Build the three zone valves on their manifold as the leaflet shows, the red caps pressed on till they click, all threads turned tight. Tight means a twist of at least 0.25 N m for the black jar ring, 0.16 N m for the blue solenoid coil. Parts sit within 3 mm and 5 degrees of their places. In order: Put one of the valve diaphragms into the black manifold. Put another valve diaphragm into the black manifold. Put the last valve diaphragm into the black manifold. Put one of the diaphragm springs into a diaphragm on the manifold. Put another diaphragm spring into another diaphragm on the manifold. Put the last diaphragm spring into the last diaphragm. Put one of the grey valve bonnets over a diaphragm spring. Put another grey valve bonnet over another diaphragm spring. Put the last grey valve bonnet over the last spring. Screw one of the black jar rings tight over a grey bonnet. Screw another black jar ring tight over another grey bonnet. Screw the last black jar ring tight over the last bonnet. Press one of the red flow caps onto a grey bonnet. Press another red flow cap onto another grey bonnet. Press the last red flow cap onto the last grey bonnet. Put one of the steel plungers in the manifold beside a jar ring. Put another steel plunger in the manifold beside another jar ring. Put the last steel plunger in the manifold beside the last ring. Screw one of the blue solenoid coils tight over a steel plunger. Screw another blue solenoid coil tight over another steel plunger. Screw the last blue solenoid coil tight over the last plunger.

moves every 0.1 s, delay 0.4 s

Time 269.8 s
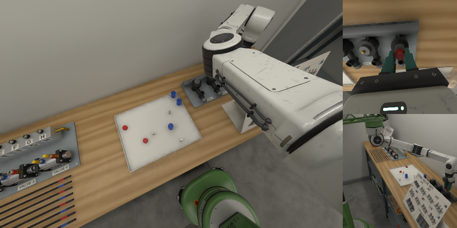C568 R587631378500600500586500551027e533560317 E472568

R500510500
R500509500
R500506500
R500506500
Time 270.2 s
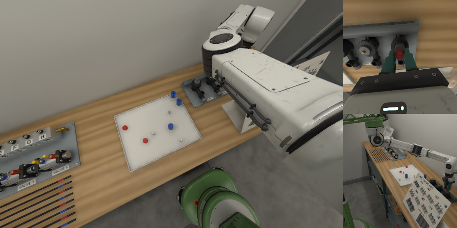C568 R586631378500600500586500551027e533560317 E472568

R500506500
R500506500
R500507500
R500509500
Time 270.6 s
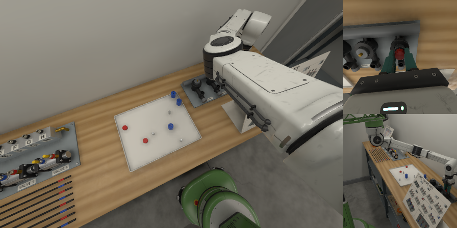C568 R586635378500600500586500551027e534562316 E472568

R500510500
R500511500
hold
hold
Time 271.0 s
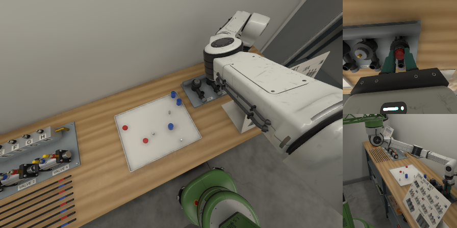C568 R586636379500600500586500551027e535562316 E472568

hold
R500506500
R500503500
R500500500
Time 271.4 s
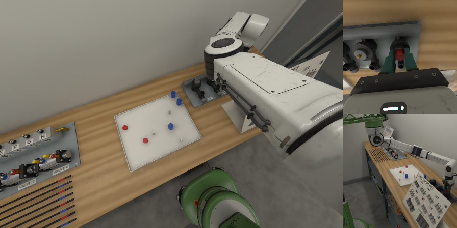C568 R586637379500600500586500551027e535563316 E472568

R501497500
R501496500
hold
hold
R501496500500500500511
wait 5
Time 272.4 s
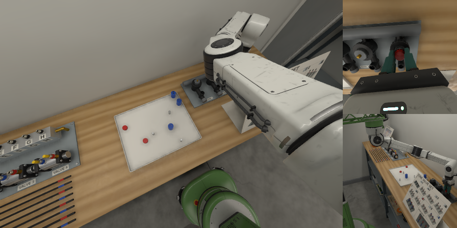C568 R586636378500600500586500551027e535563316 E472568

R499491498500500500503
R497474497
R487467490e474487498
R472476477e458495488
R460489466e448504478
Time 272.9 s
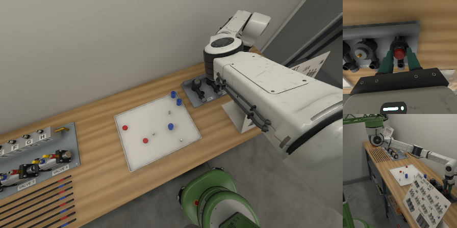C568 R587635379500600500586500551038e535562316 E472568

R456497462e447508471
R456500461
R456501460
R455501460
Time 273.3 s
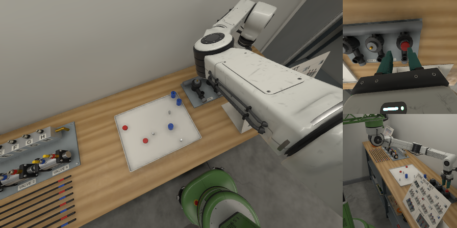C568 R581625374500600500586500551041e524559315 E472568

R454500461
R455500461e461501458
R455501461
R455501461
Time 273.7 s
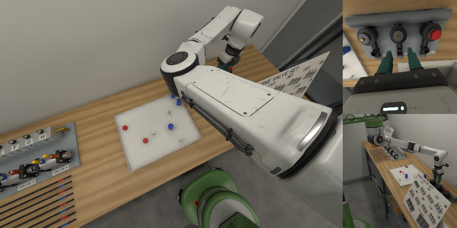C568 R565624360500600501586500551041e503563301 E472568

R455501461
R455500461
R455500461
R455500461
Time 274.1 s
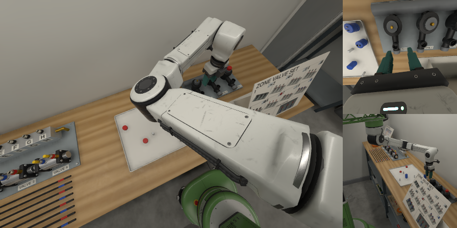C568 R544624342500600501586499551041e486564283 E472568

R456500462
R456500462
R456500462
R455500461
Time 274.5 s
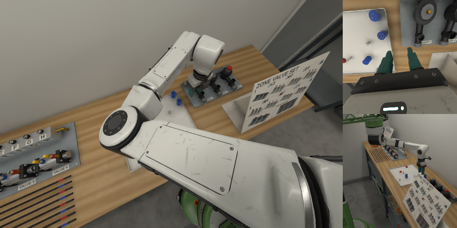C568 R525624326500600501586500551041e474563261 E472568

R456500461
R456499462
R456500462
R456500462
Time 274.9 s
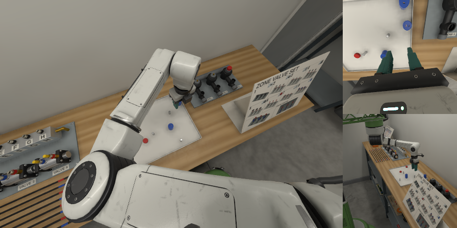C568 R506624311500600501586500551041e468560238 E472568

R456500462
R456502462
R457507463
R465520470
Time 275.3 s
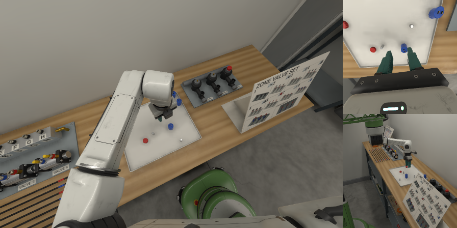C568 R488624295500600500586500551041e467554215 E472568

R479538482
R491549492
R497549497
R500536499
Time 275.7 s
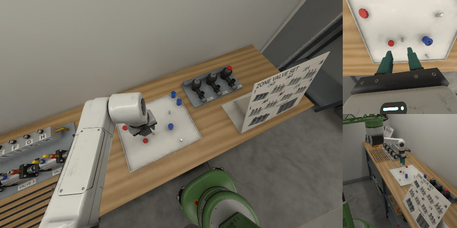C568 R469626279500600500586500551041e471550198 E472568

R501517500
R500504500
hold
hold
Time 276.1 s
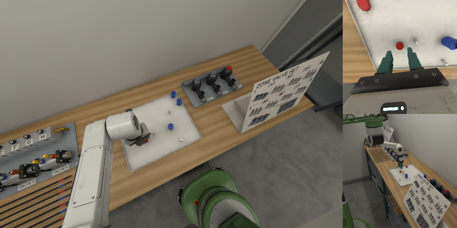C568 R463644274501600500586499551041e475558197 E472568

R500508500
R500517500
R500519501
R500515501
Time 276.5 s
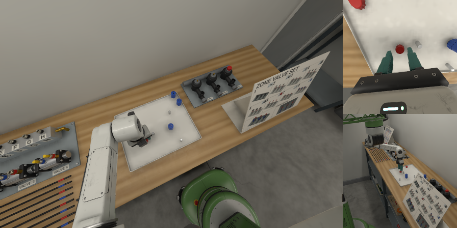C568 R463648274500600500586500551041e476561197 E472568

R500508500
hold
hold
R501500500500500500460
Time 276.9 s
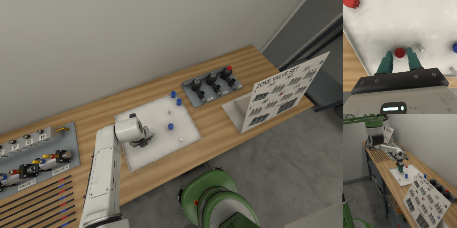C568 R463654274500600500586500551041e477564199 E472568

hold
hold
hold
hold
hold
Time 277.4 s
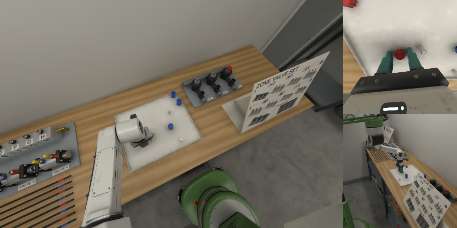C568 R463656274500600500586500551041e477565199 E472568

R500498500
R500490500
R500481500
R500475500
R500474500e494483495
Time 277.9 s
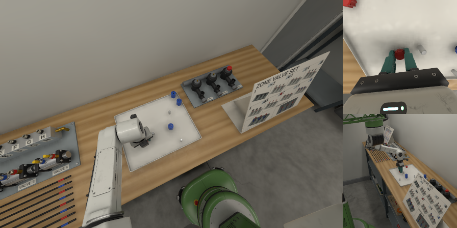C568 R463656274500600500586500551027e477565199 E472568

R500482500
hold
hold
hold
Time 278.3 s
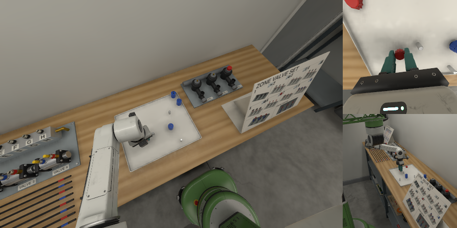C568 R463649274500600500586500551027e476561198 E472568

R506483506
R514467514
R526467525
R535478533
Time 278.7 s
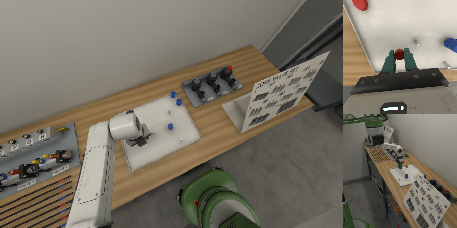C568 R463645274500600500586500551027e475558197 E472568

R540486539
R542491540
R543496541
R542498540
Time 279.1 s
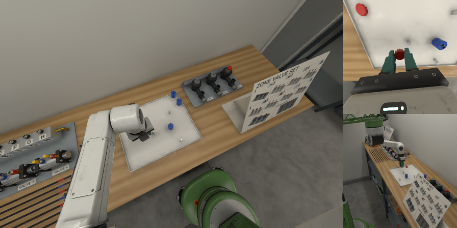C568 R469635280500600500586500551027e472555200 E472568

R542499540
R542499541
R542500541
R542500541
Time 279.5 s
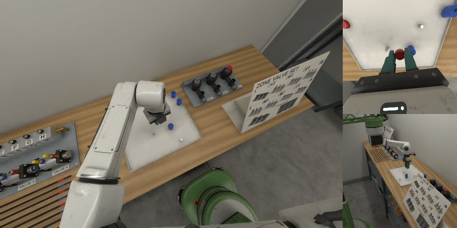C568 R486631296500600500586500551027e468558217 E472568

R542500540
R542499540
R542499541
R542500541
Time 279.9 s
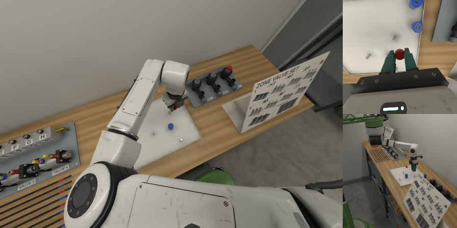C568 R504631313500600500586500551027e469563239 E472568

R542500540
R542500540
R543499540
R542499541e533496547
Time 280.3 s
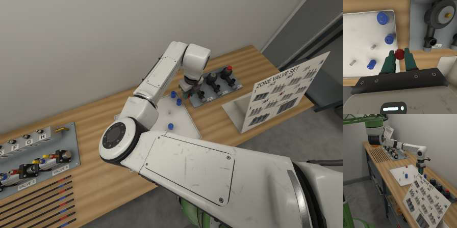C568 R522631330500600500586500551027e476567262 E472568

R542499541e535493545
R541499540
R538500537
R532500532
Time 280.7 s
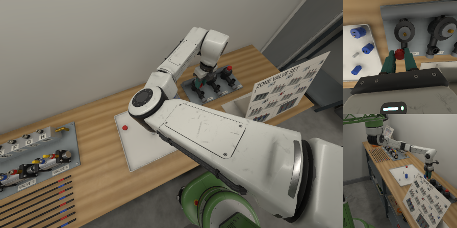C568 R539631347500600499586500551027e488568283 E472568

R519499519
R506499507
R499499501
hold
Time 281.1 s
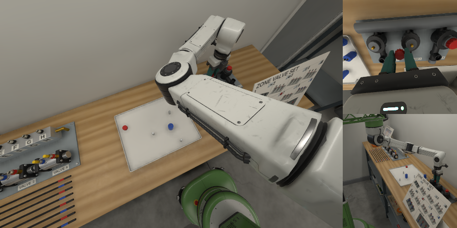C568 R557631363500600499586500551027e504565300 E472568

hold
R499504500
R499508500
R499509499
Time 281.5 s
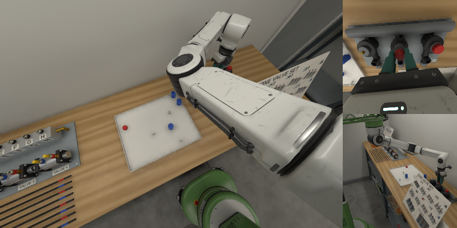C568 R562631368500600500586500551027e509565305 E472568

R500507499
R500507500
R500507500
R500506500
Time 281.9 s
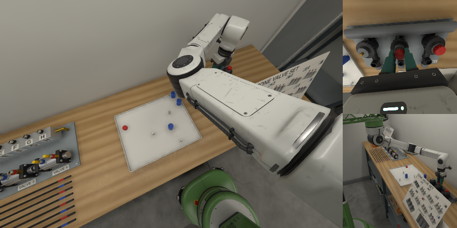C568 R561633368500600500586500551027e509565304 E472568

R500506500
R500508500
R500510500
R500511500
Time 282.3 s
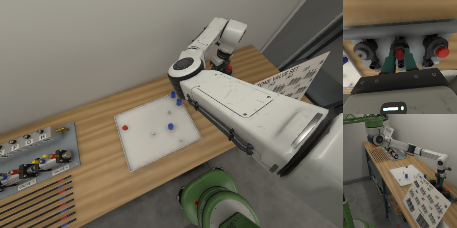C568 R561636368500600500586500551027e510567304 E472568

R500510500
hold
hold
R500505499
R500502499
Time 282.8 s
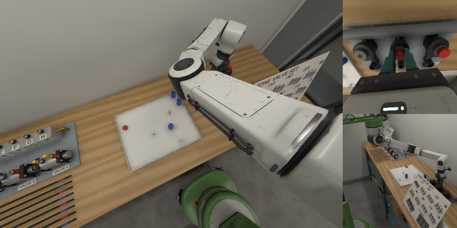C568 R561637368500600500586500551027e510567304 E472568

R500499499
R501497500
R501496500
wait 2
R500496500500500500511
hold
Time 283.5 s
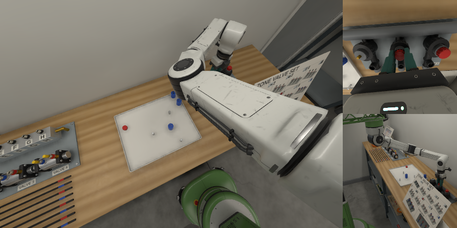C568 R561636368500600500586500551027e510567304 E472568

hold
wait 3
R500501499
hold
R500491499500500500503
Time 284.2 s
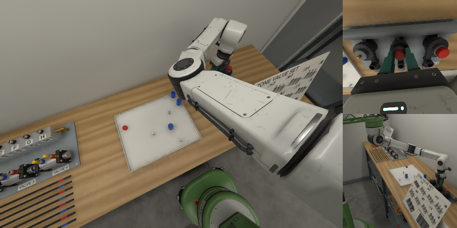C568 R561636368500600500586500551036e510567304 E472568

R498474499500499500500e492487503
R488468493500497500500e482485497
R472476482500494500500
R459487475500492500500
R453495472499492500500
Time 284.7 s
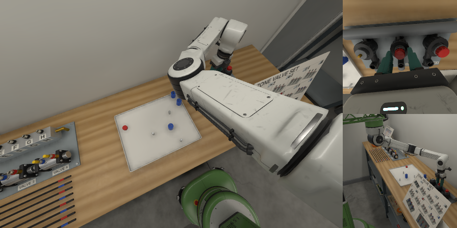C568 R561635367500600500586500551041e510567304 E472568

R453499471499492500500
R452500470499492500500
R452500471500492500500e469500459
R452500471500492500500
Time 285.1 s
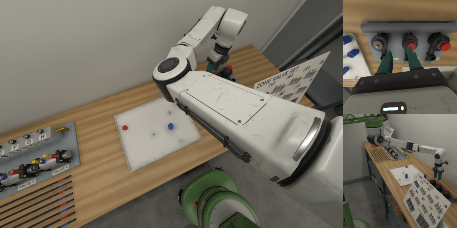C568 R551624362500600501582500558041e499563298 E472568

R452500471500492500500
R453500471499493500500
R453500471499493500500
R452499471499492500500
